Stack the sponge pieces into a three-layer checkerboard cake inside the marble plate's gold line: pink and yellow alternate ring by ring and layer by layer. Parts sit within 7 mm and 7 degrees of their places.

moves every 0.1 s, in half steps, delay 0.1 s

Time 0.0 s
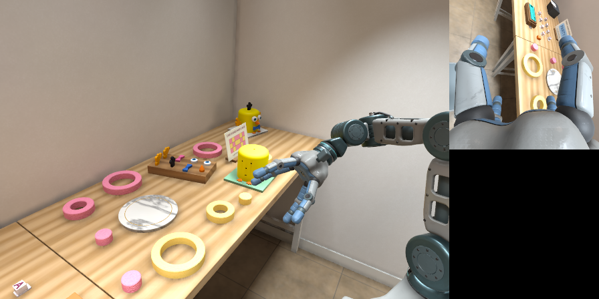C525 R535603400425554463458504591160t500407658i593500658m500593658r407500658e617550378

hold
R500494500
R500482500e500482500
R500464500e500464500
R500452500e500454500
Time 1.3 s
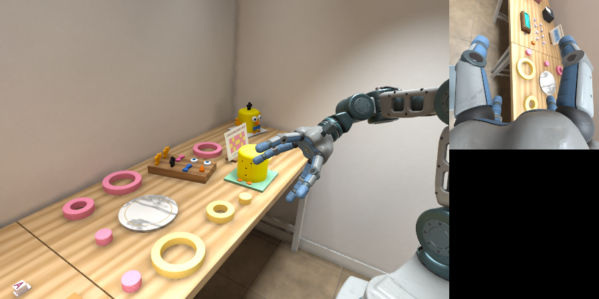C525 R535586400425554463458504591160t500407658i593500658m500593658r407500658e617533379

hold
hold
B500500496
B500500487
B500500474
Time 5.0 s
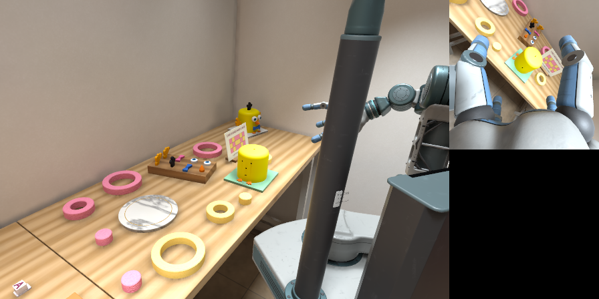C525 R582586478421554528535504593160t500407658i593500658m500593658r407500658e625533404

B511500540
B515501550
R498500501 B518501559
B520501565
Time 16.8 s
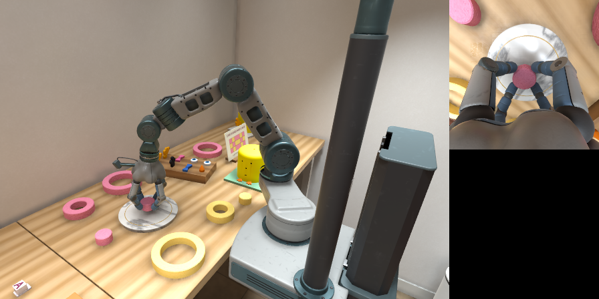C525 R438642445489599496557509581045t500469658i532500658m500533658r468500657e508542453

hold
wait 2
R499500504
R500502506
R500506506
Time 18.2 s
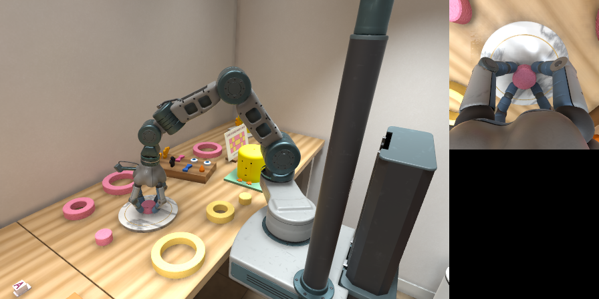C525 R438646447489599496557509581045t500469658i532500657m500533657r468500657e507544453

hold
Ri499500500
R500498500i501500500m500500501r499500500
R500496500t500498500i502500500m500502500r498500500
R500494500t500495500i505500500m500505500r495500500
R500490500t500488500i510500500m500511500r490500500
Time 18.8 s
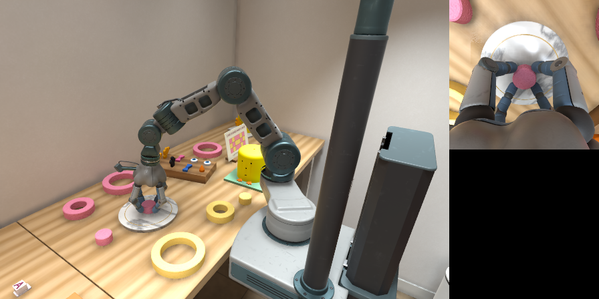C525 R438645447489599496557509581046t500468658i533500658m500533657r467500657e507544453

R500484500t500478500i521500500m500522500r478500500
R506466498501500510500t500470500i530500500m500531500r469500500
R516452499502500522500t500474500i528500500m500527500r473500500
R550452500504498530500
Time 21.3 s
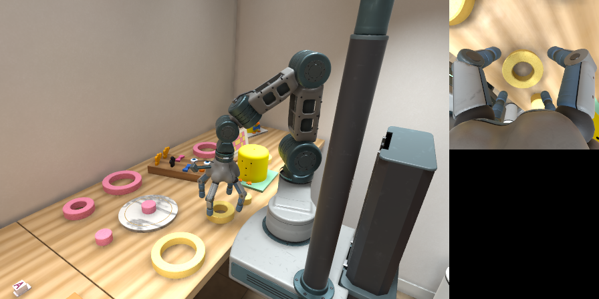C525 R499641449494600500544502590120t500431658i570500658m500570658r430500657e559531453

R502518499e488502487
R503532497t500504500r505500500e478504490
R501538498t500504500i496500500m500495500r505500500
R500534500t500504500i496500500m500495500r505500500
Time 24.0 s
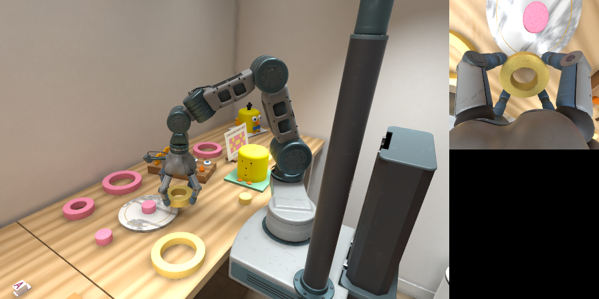C525 R459633447495600501555501584093t500444658i557500658m500556658r444500658e523537452

R406504500501506502500
R425510499501506502500e437530497
R451514497
R475514501
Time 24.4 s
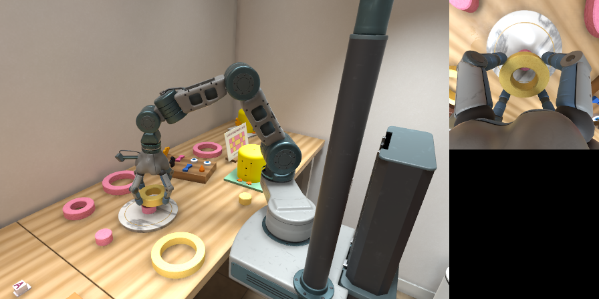C525 R441634447496600501558501581093t500444658i557500658m500556658r444500658e511541452

R490510501
R496504501
hold
hold
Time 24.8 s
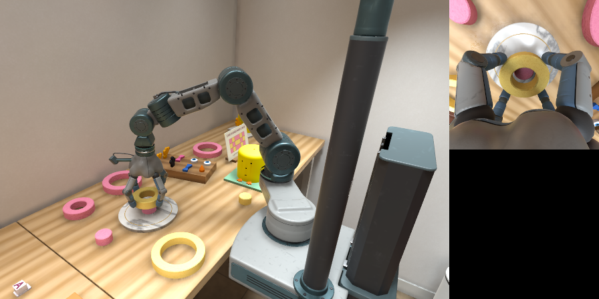C525 R438636447495600502559502581093t500444658i557500658m500556658r444500658e508543451

R502506499
R499514498
R500518500
R500520500
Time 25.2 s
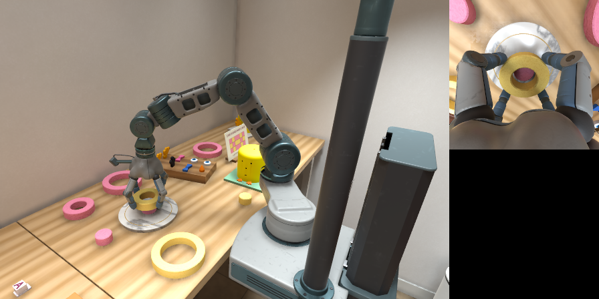C525 R438639447495600502559502581093t500444658i557500658m500556658r444500658e507544451

R502522499
R500526500
R500526500
R500522500
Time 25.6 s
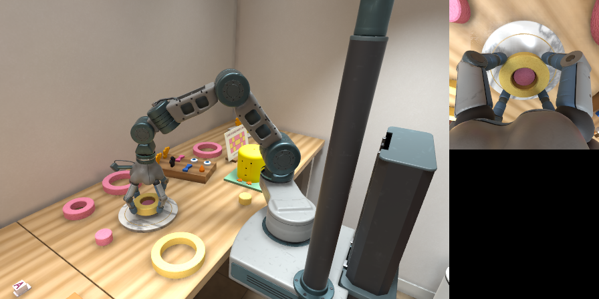C525 R438643447495600502559502581093t500444658i557500658m500556658r444500658e505545451

R500512500
R500506500
hold
R500502500
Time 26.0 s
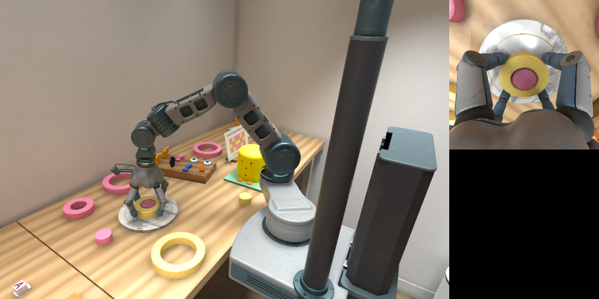C525 R438646447495600502559502581093t500444657i557500658m500556658r444500658e504546451

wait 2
Rt500501500i498501500r502501500
R500498500t500501500i499500500m500499500r501500500
R500496500t500499500i501500500m500501500r499500500
R500494500t500496500i504500500m500504500r496500500
R500490500t500494500i506500500m500506500r494500500
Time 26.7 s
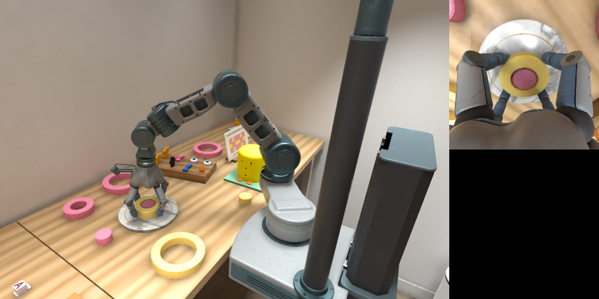C525 R438645447495600502559502581095t500442658i558500658m500557658r443500658e504546451

R500484500501500502500t500484500i516500500m500516500r483500500
R501466502500500508500t500475500i526500500m500526500r473500500
R496450507499498513500t500471500i529500500m500527501r473500501
R477446529500492506500t500481500i522500499m500520500r481500500
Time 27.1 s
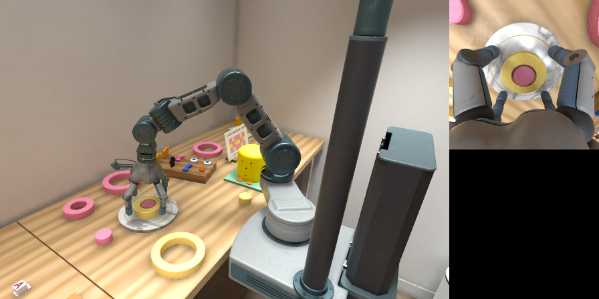C525 R437639448489599502558505581144t500417658i582500659m500580659r419500659e509543452

R455456552501484496500t500490500m500513499r487500499
R439474569503478495500t500497500
R435486577505476503500
R435496579506474507500e456530527
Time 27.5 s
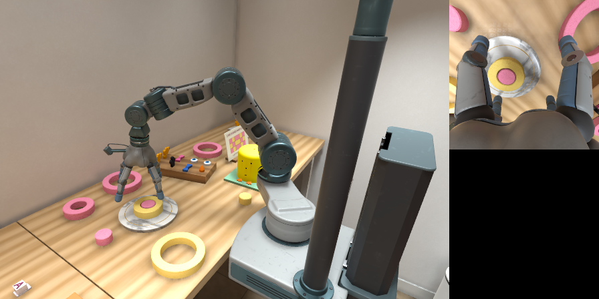C525 R426632461490599502546503589160t500407658i594500658m500593658r406500658e502546456

R433504579509472508500e456538527
R433510579510472512500
R435512579510472514500
R437518576507476502500
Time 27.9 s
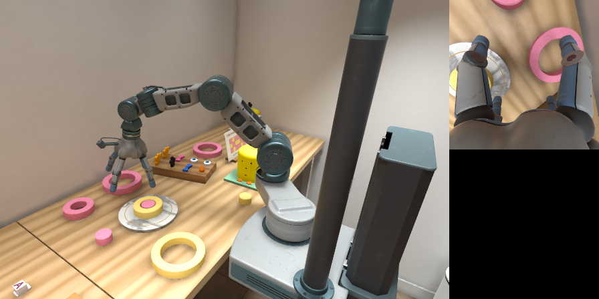C525 R414633475484599504529501596160t500407658i594500658m500593658r406500658e495551461

R435522573503478489500
R442526560498482480500
R457526548496488478500
R475522530496494487500
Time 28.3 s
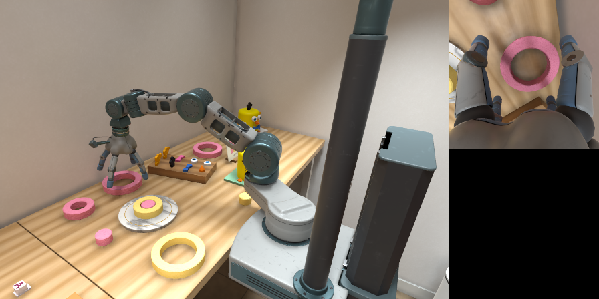C525 R402638489493600502514499599160t500407658i594500658m500593658r406500658e478563466

R488518516499498496500
R496508507
hold
R498500501
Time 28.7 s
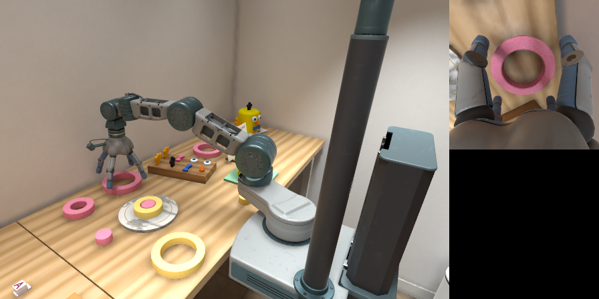C525 R399641492496600501512499599160t500407658i594500658m500593658r406500658e469571468

hold
R501500502
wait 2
R502512499t500505500i495500500m500495500r505500500
R504524499
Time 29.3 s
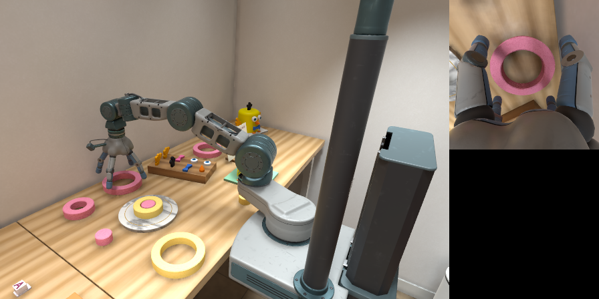C525 R399641492496600501512499599160t500407658i594500658m500593658r406500658e470571468

R502534499
R502536499t500503499i496500499m500496499r504500499
R502530499t500503500i496500500m500496500r504500500
R500518500t500504500i495500500m500496500r504500500
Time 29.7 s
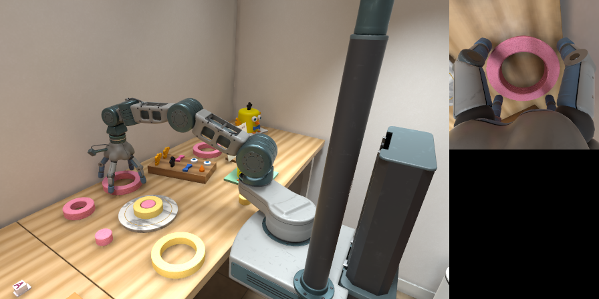C525 R400648492496600501512499599155t500413658i587500658m500587658r413500658e470573468

R500506500t500504500i495500500m500495500r505500500
R500502500t500504500i495500500r505500500
Rt500499500i495500500m500496500r504500500
Rt500501501i497500501m500497501r502500501
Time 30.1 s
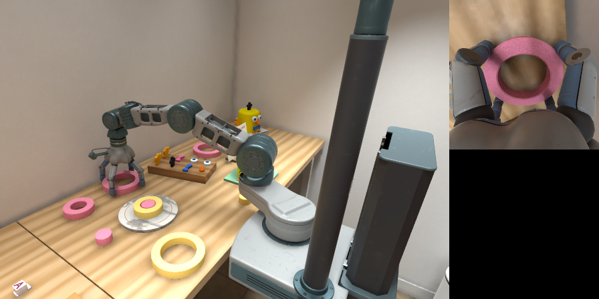C525 R400650492496600501512499599148t500416658i583500657m500583657r417500657e469573468

Rt500502500i497500501r503500501
Rt500503500
Rt500502500m500497501
Ri496500501
hold
R500494500
R502484499
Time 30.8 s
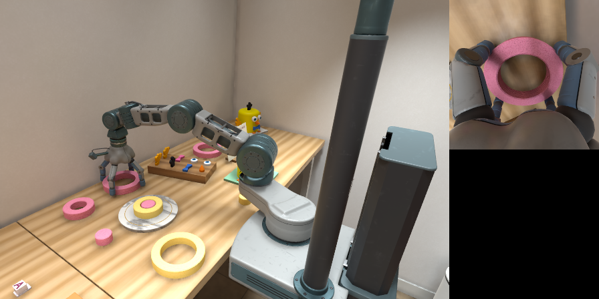C525 R400650492496600501512499599147t500417658i582500658m500583658r417500658e469573468

R507468490
R520454476e523470493
R535446457500502500500
R551446440500504500500
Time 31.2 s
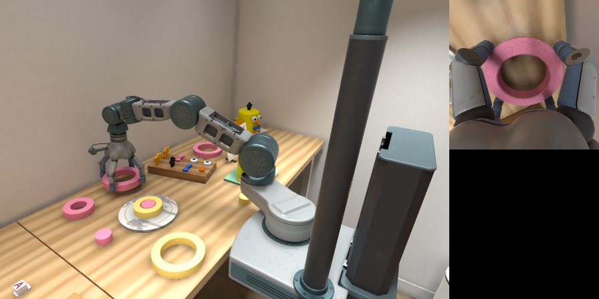C525 R402643489496600501512499599147t500417658i582500658m500583658r417500658e472569467

R563452424
R570460418499504498500
R571468415
R571476413499504498500
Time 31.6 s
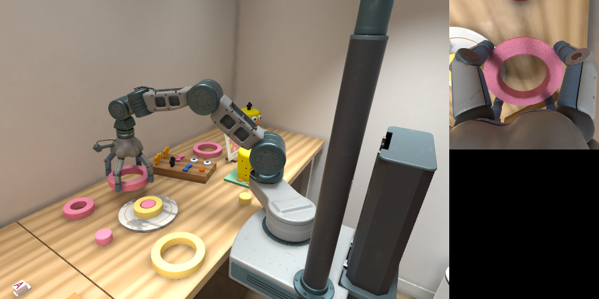C525 R418633471496600502515498599147t500417658i582500658m500583658r417500658e490552460

R573486413499504498500e566462469
R573494413498506499500
R567504421
R554516435
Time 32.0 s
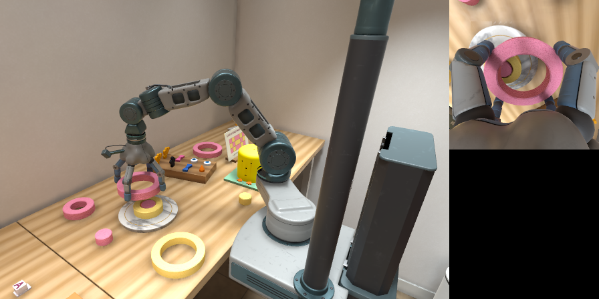C525 R431631455496600502518499598147t500417658i582500658m500583658r417500658e501546455

R537526454499502498500
R520526476i497501501r503501501
R508520491
hold
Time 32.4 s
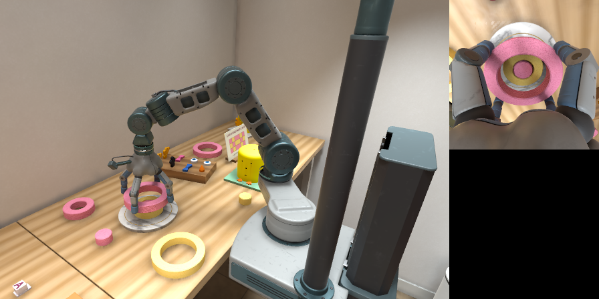C525 R438636447496600502519499598147t500417658i582500658m500582658r417500658e506543451

hold
hold
R498506501
R498514501
R498518499
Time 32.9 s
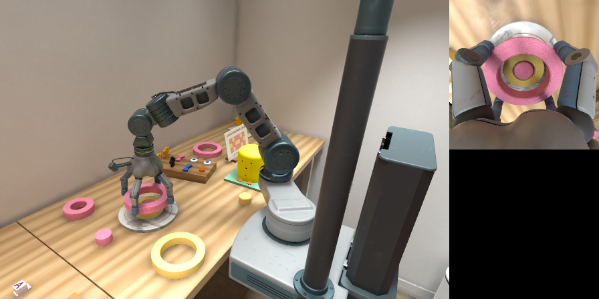C525 R438637447496600502519499598147t500417658i582500658m500582658r417500658e506544451

R500518500
R500522500
R500526500
R500526500
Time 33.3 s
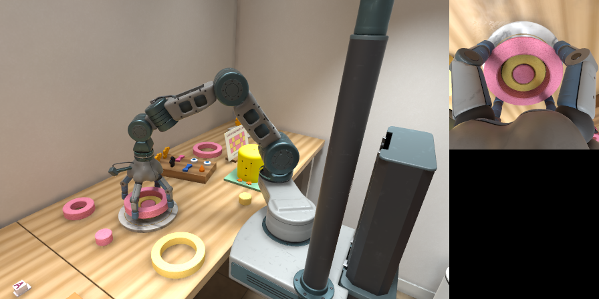C525 R438642447497600502519499598147t500417658i582500658m500582658r417500658e504545451

R500520500
R502514499
R500508500
hold
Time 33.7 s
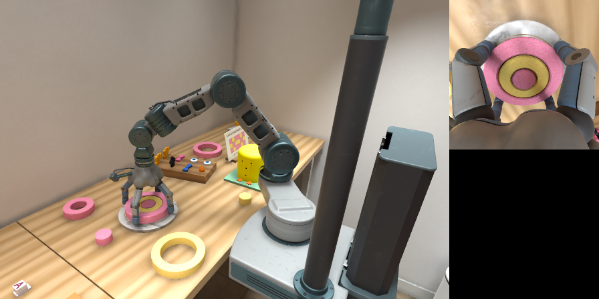C525 R437646447497600502519499598147t500417658i582500658m500582658r417500658e503546451

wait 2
Rt500501500i499501500m500498500r501501500
R500498500t500499500i501500500m500501500r499500500
R500496500t500498500i502500500m500502500r498500500
R500492500t500496500i504500500m500505500r496500500
R500486500t500493500i508500500m500508500r492500500
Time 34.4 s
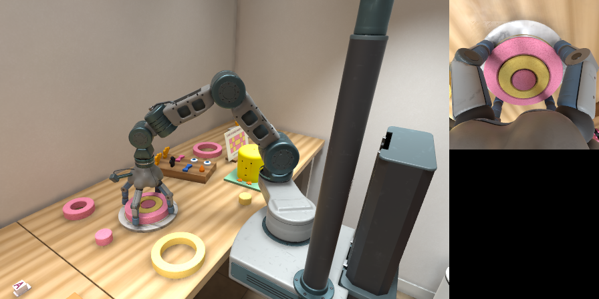C525 R437646447496600502519499598150t500415657i584500658m500584658r416500658e503546451

R500478500t500494500
R500466500t500496500
R502460499i502500500
R500472500
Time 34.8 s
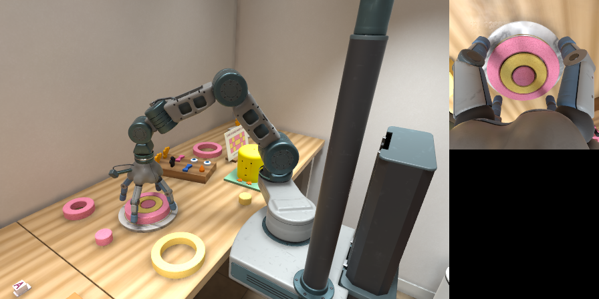C525 R437640447496600502519499598160t500408657i591500657m500592658r408500658e505544451

R500490500
hold
hold
R504490501500502500500t500506500i494500500m500494500r506500500
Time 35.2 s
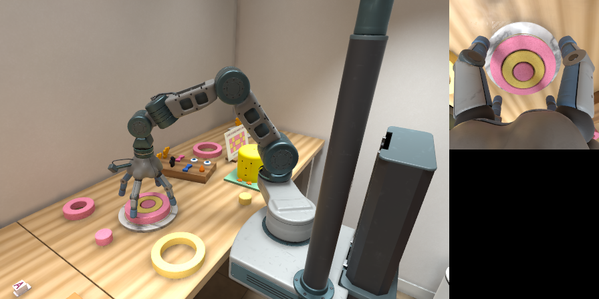C525 R438638447496600502519499598160t500408657i592500657m500592658r408500658e505543451

R511480503501504502500t500512500i488500500m500488500r512500500
R533470507499508513500t500512500i488500500
R555466511498514523500t500511500i489500500m500489500r511500500
R580466519498520528500t500512500i489500500m500489500r511500500
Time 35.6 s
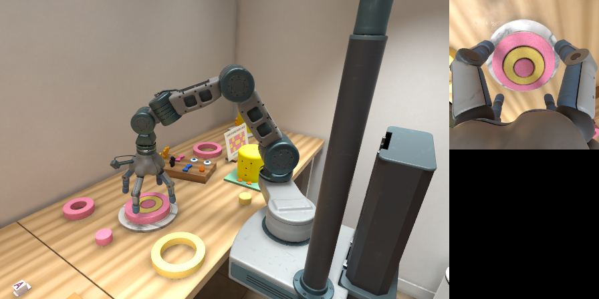C525 R442633448490600502524500597142t500420658i581500658m500581658r419500658e517539452

R598470522496526524500t500512500i489500500m500489500r511500500
R605478524496532516500t500511500i489500500m500489500r511500500
R605482526495536505500t500511500i489500500m500489500r511500500
R601488525495536497500t500512500i489500500m500489500r511500500
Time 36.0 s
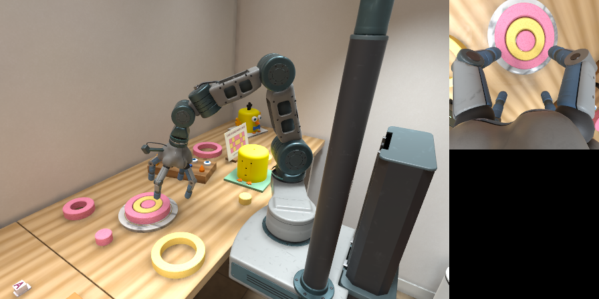C525 R462628453476597503542507590115t500434658i568500658m500568658r431500658e545532454

R596494523493536491500t500512500i489500500m500489500r511500500
R594498523494536487500t500510500i489500500m500489500r511500500e566496490
R592500524494536485500t500505500i490500500m500490500r510500500
R594502523494536487500t500503500i495500500m500495500r505500500
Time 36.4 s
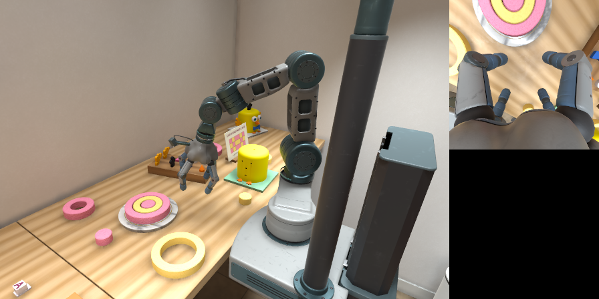C525 R480626457481598505562508578091t500447658i557500658m500557658r442500658e557531453

R593508526497536488500i499500500m500499500r501500500
R590514537497536490500t500505499i494500499m500494499r506500499
R586518546496536493500t500501500i498500500m500498500r502500500
R589528541497532497500t500499500
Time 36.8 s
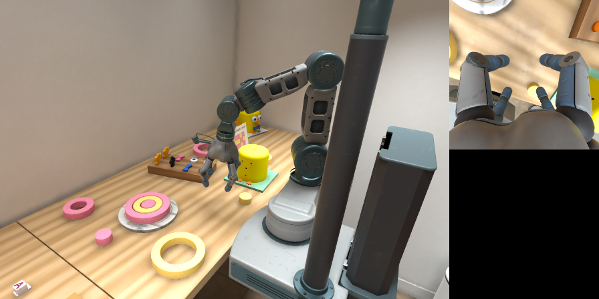C525 R500628463489599506581505558083t500450658i552500658m500552658r448500658e570531450

R589536529498528501500i501500500m500501500
R577540507499522502500e537500462
R558540492501514502500e521500463
R536534488500508500500e506500477
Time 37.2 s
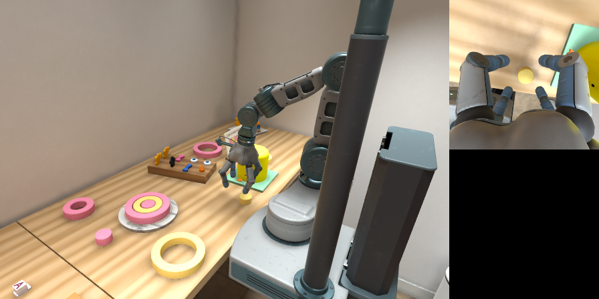C525 R519636469490599506592507539082t500450658i551500658m500550658r449500658e580531442

R517526493500506500500e495502491
R504516499e493502496
R501506498e495500495
Re497500497
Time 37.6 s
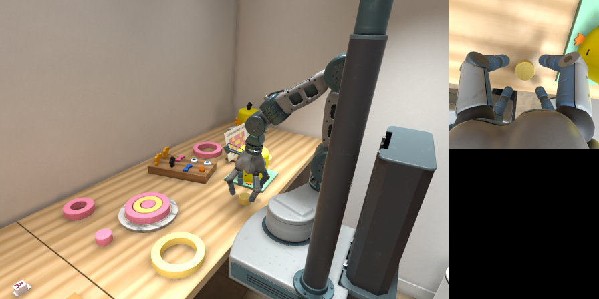C525 R522641468491599506593507536082t500449658i551500658m500550658r449500658e580531441

hold
hold
R499512502t500512500i488500500m500488500r512500500
R500524506
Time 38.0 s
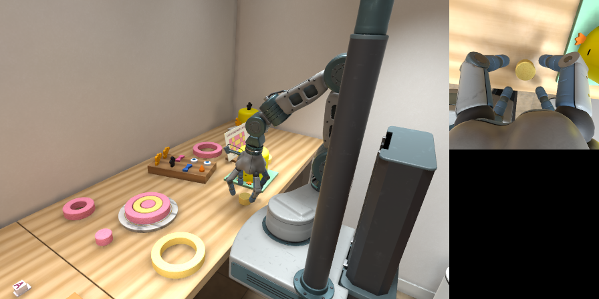C525 R522641468491599507593507536082t500450658i550500658m500550658r450500658e579531441

R502534506t500512500i488500500m500488500r513500500
R502536501t500512500i487500500m500487500r513500500e474508503
R502528499t500502499i498500499m500498499r503500499
R500516500t500502499i497500499m500497499r503500499
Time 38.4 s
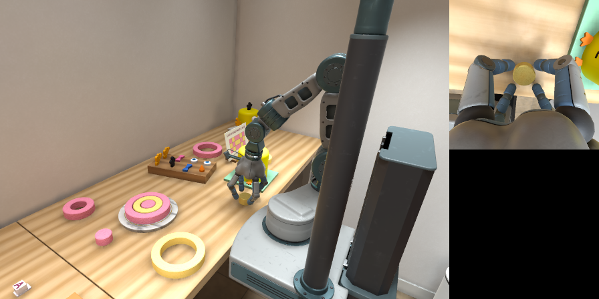C525 R523647469491599506593506536054t500464658i537500658m500537658r463500658e575532442

R498506501t500501499i498500499m500498499r503500499
R500504500t500503500
hold
hold
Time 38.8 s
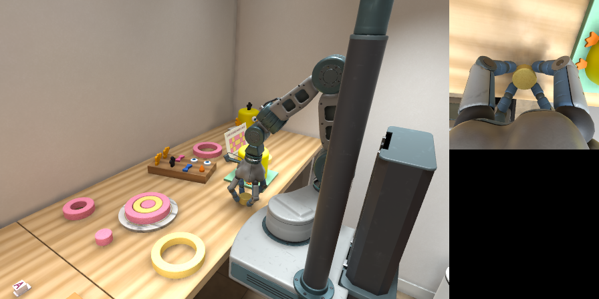C525 R523650469491599506593506536047t500467657i533500657m500533657r468500657e573532443

hold
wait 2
R496488501
R490476503500498500500
R471468508500496500500
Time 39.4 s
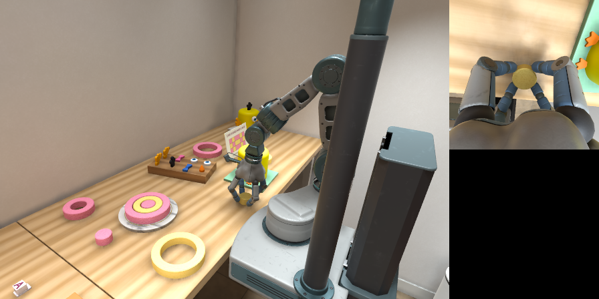C525 R522649469491599506593506536046t500468657i533500657m500533657r468500657e573532443

R449464510500494500500
R422462497500488500500
R409464478499484498500
R402468462499480498500
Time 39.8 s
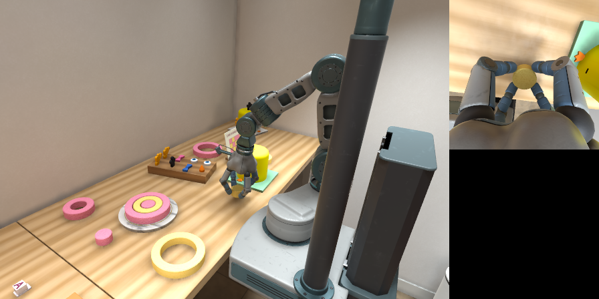C525 R510640469490599506590507542046t500468657i533500657m500533657r468500657e569532446

R399472454500478500500
R396478457501476502500
R392482464500474500500
R388486472498474501500
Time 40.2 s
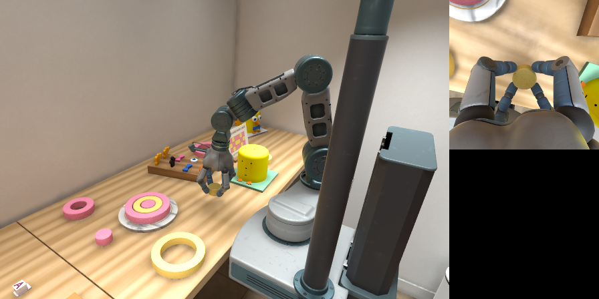C525 R491635461490599504584506554046t500468657i533500657m500533657r468500657e559533449

R388488474498474501500
R388490474501474502500
R388492472501476502500
R388496472501478502500
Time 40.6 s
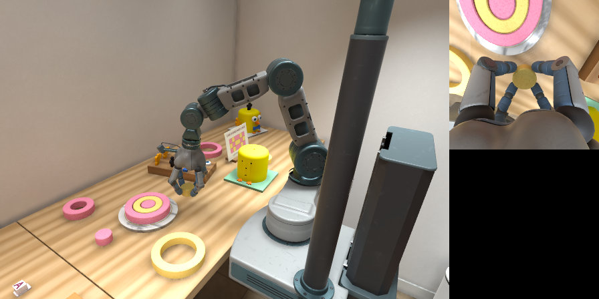C525 R468633455490599502572506569046t500468657i533500657m500533657r468500657e539537452

R392500472501480502500
R406506477501484502500
R424510480501490502500
R449512488501494502500
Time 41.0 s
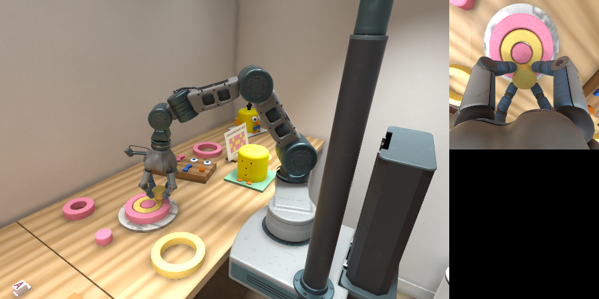C525 R446633449490599501561506579046t500468657i533500657m500533657r468500657e520543452

R473514493501496502500
R489508497
hold
R498500501499500502500
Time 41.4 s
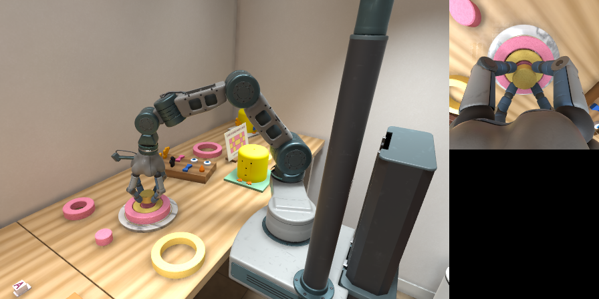C525 R438635447489599500558506581046t500468657i533500657m500533657r468500657e513546452

hold
hold
hold
R502506499
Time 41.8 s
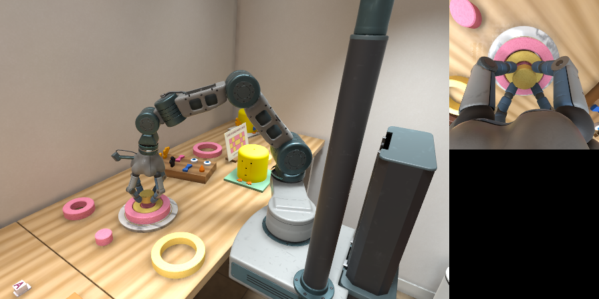C525 R438635447488599500558507581046t500468657i533500657m500533657r468500657e513546452

R502510499
R500514500
R500514500
R500512500
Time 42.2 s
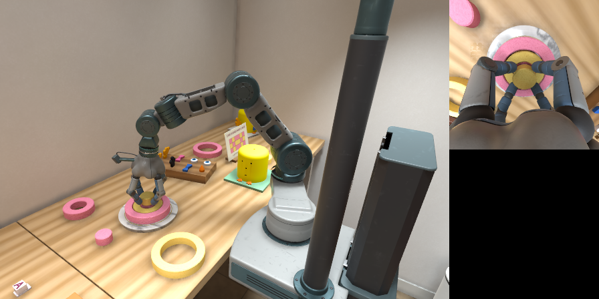C525 R438638447488599500558507581046t500468657i533500657m500533657r468500657e512547452

R500510500
hold
hold
hold
